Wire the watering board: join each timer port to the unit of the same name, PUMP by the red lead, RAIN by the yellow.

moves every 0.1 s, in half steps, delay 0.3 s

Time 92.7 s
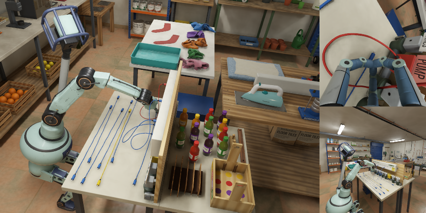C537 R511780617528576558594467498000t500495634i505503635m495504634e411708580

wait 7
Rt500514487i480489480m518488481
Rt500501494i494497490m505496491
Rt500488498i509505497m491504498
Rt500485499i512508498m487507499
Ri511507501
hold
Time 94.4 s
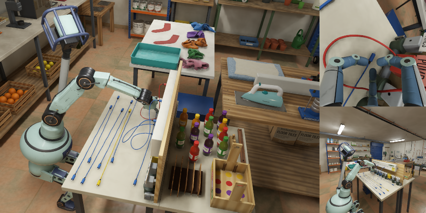C537 R511780617527576558595467498022t500480632i516509632m484509632e411708580

R505508475
R505504476
R503502482
hold
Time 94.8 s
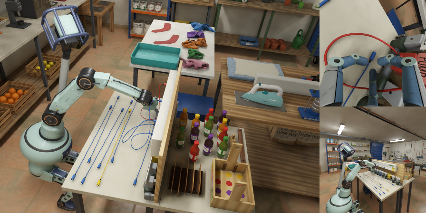C537 R512781615527576558595467498025t500479632i518510633m482510632e412709579

hold
hold
hold
R509506511498508501500
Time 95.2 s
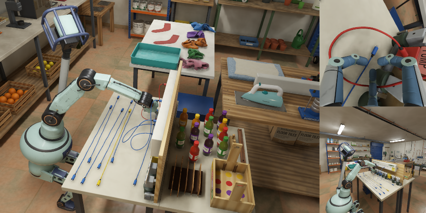C537 R512781611527576558595467498025t500479632i518510633m482510632e412710578

R517512522494518505500
R519518527492524506500
R517522526490528505500
R516526524491528503500
R513526520493524504500
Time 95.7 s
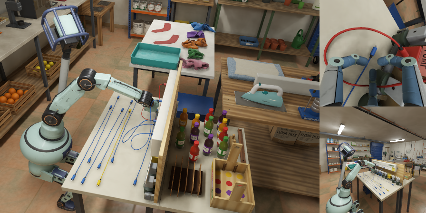C537 R514783613530578555595469493025t500479632i518510633m482510632e413710579

R509528513495514503500
R503526503
R498518501500494500500
R493508502500486500500i501500500
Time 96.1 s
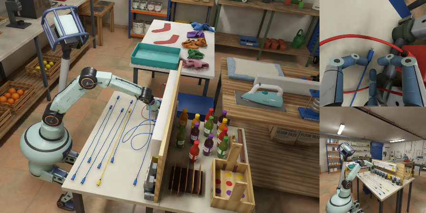C537 R518788618537582543593471476025t500479632i517510633m482510632e413710583

R493504502500482500500
R493504502498482499500t500499501
R493504502498482499500
R494504500500482500500t500498502
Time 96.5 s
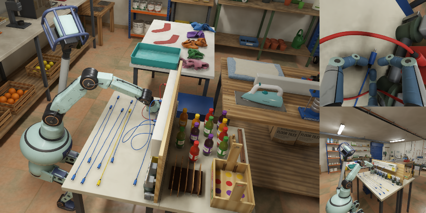C537 R518791618536582544593472478024t500480632i517511633m482511632e415711583

R494504500500482500500
R494504500500482500500t500497502m499499501
R494506500500482500500
R494506500500482500500
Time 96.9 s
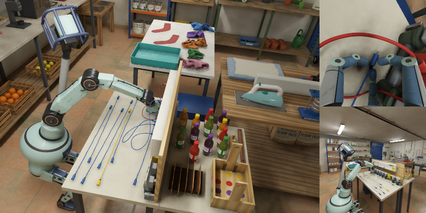C537 R516791619530583548595472490024t500481632i518510633m482511632e416713583

R494506500500482500500t500497502
R494506500500484500500
R496506501
Rt500497501
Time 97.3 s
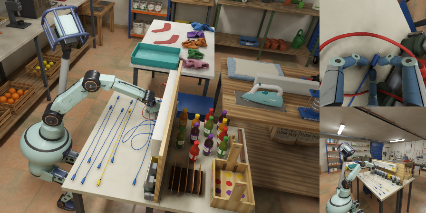C537 R515791619524583550596472501025t500480632i518510633m482510633e418714582

hold
Rt500496501
Rt500504501i496497500m504497500
Rt500505500
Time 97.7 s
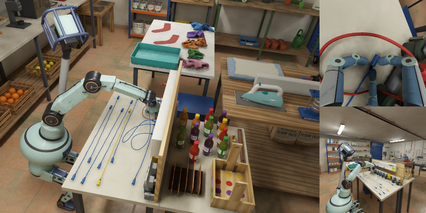C537 R514791619520583552596472509025t500480633i518510633m482510633e419715582

Ri496497500m504497500
Rt500505500i495498500m505497500
Rt500504500i498499500
Rt500504500i500501500m504497500
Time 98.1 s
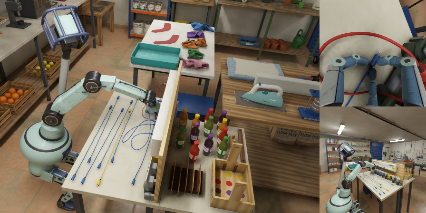C537 R514791619519583552596472509022t500481633i517509633m484509633e419715582

Rt500503498i494497497m505497497
Rt500503497i493497497m505497496
Rt500504497i492496497m505496496
Rt500504497i495497498m504497497
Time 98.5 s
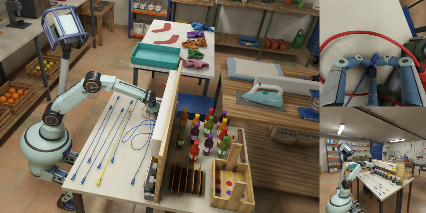C537 R514792619520583552596472509013t500486633i514508633m488507633e419715582

R500502500
R500494500
R500482500
R493472502i498499500m505496497
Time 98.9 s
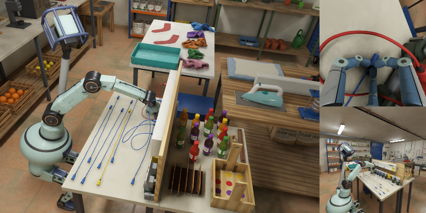C537 R514792619520583552596472509009t500486633i510506630m490507632e419715582

R484464504t500503498i497499499m505496496
R482458503t500504498
R487456500t500505498i496498499m505496496
R494472500t500505497i497498498m506495495
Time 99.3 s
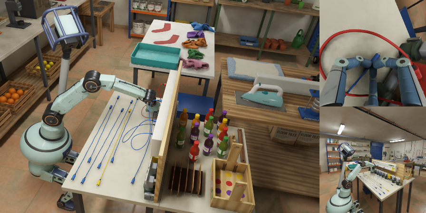C537 R513788620520583552596472509005t500488631i508504630m491506632e418714582

R498490501t500506497i496498498m507494495
Rt500506496i495498497m508493493
Rt500507496i495497497m509493493
R501496498t500508495i494497496m510493492
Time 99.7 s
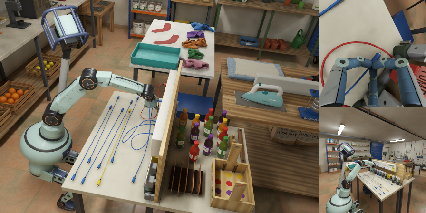C537 R511780620520583552596472509002t500489631i506503629m492506632e414711582

R499472496500502500500
R497450491498508499500t500509494i493496495m512492490
R494450492492528498500
R493462494488546497500t500510494i491495494m513491489
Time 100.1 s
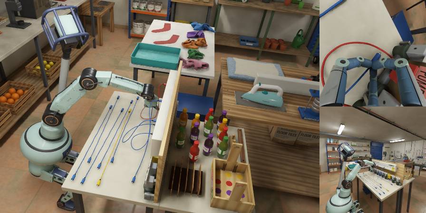C537 R511780620519583552596472509002t500490632i505503629m492506632e414711582

R492468493487556496500t500510493i491495493m514490488
R492472491489558495500t500511492i490494492
R490476491490558491500t500512492i489494492m515489487
R489480488492558491500t500512491i488493491m516489486
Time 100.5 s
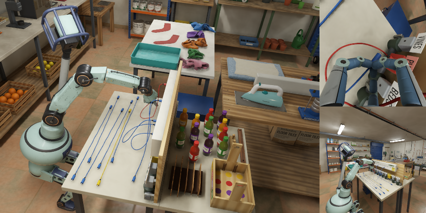C537 R510770618530585543595470491001t500490632i505503629m492507632e406704583

R485488487492558491500t500513491m516488485
R484498483493558489500t500514490i487492489m517488484
R486508483493558489500t500514489i486492488m518488482
R492518485493558488500
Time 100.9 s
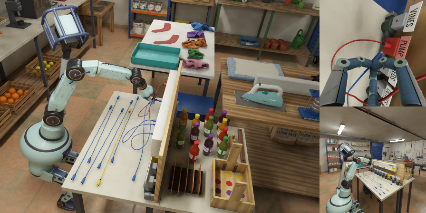C537 R508765615549585520581464454001t500491633i505503629m493506633e394697584

R497528489492558485500t500515488i485491487m519487481
R499530489491556483500t500516487i484491486m520486480
R510530488491548483500
R522530490490538485500t500515488i485491487m519487481
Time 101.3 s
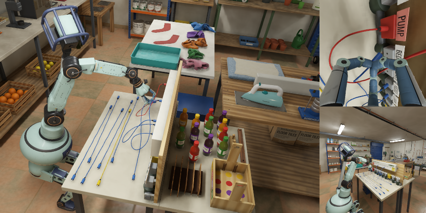C537 R506766611559581492552455427000t500491633i505503630m493506633e391696586

R532522491494522492500m519487482
R536508492t500513491i488493491m516489486
R523502492
Rm516489485
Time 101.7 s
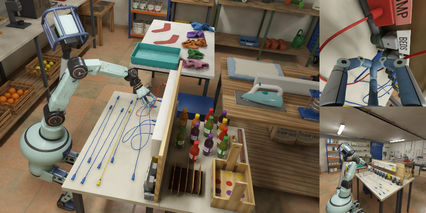C537 R508772608560572466518446418000t500491633i505503630m493506633e398700592

Rt500513490i488493490
hold
hold
hold
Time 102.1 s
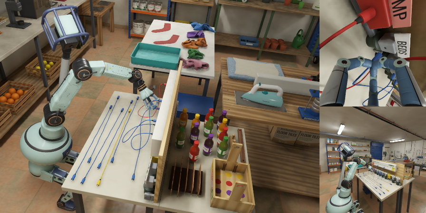C537 R513774607560571463515445418000t500491634i505503630m493506634e402702593

R511496499501502504500
R520494497502504509500
R520498497
R515500498501500504500
R515500498
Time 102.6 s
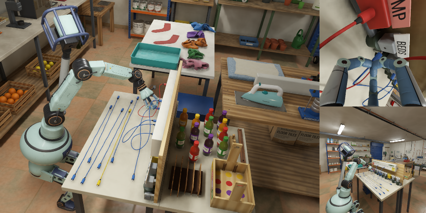C537 R514773607559572463515445417000t500491634i505503630m493506634e403703594

R518500497500500500500
R518500495t500514489i487492489m518488483
R520500496t500516488i485491487m520487481
R525502495t500517486i484491485m522486478
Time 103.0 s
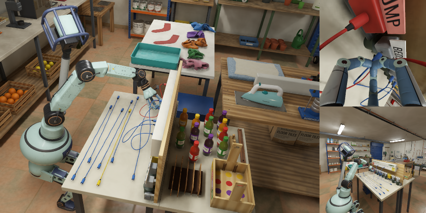C537 R517773606555575463516447417000t500491634i505503630m493506634e406705595

R525504495t500518486i483490484m522486477
Rm523486477
Rt500518486
R509502497
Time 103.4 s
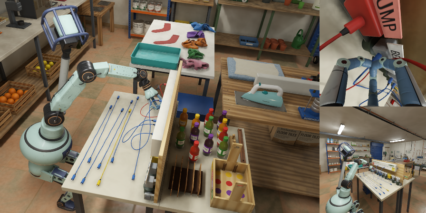C537 R519773606555575463516447417000t500490633i504502630m492506634e408707595

R501502498
R499502498
hold
hold
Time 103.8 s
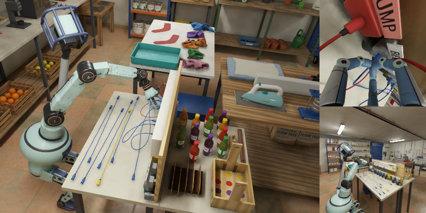C537 R519773606556575463516447417000t500490633i503502630m491506634e408707595

Rt500516487i486491486m521487479
Rt500507493i495497494m510493488
Rt500496498i507504501m498500496
Rt500492500i512507503m493503499
Rt500491500m492503499
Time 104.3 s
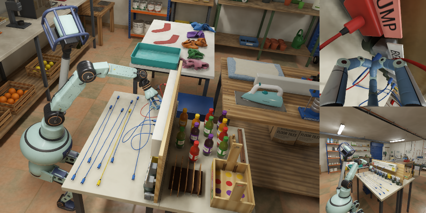C537 R519773606556574463516447417000t500490633i504502630m492506634e408706595

Ri510506503m493503501
Rt500498500i504502501m497502500
hold
R499496502
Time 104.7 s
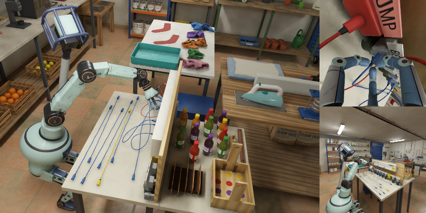C537 R519773606556574463516447417017t500483633i514508632m486508632e408706595

R497490503i499500500
R496482507
R493474508
R486464512t500498500i502501500m498501500
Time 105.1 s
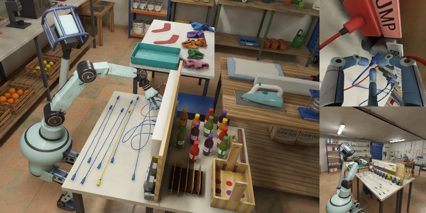C537 R519773606556574463516447417021t500482633i516509633m484509632e408706595

R476454518
R460444528t500498500
R447428537
R437418542i501500500
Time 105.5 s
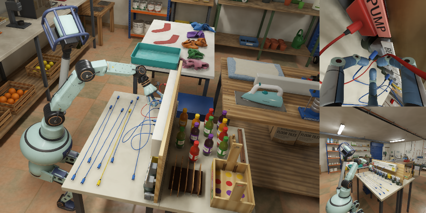C537 R517767608556574463516447417021t500482633i515509633m484510632e405705595

R435412543
R434422518502502501500
R432442467504502499500
R435462422507504498500
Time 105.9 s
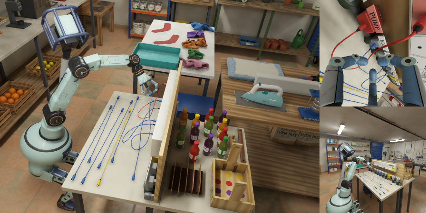C537 R505749616556574463516447417025t500480633i518510633m482510632e397700594

R444480400507508496500
R455492393507512496500
R460498388507516496500
R463504387507518496500
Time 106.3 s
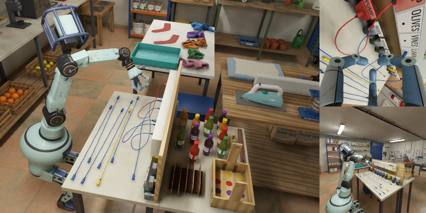C537 R490738607557574465513450415025t500480633i518510633m482510632e384693586

R467508386506520495500
R473508386506522495500
R475510386506524495500
R478514385506526495500
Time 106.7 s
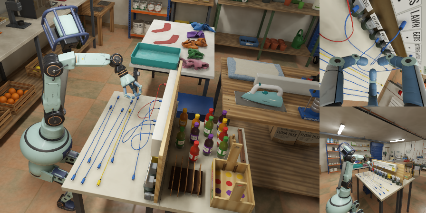C537 R483738585556574463503454411025t500480633i518510633m482510632e367689577

R480516384504528495500
R485518383504528495500
R489520384504526495500
R491524383503526497500
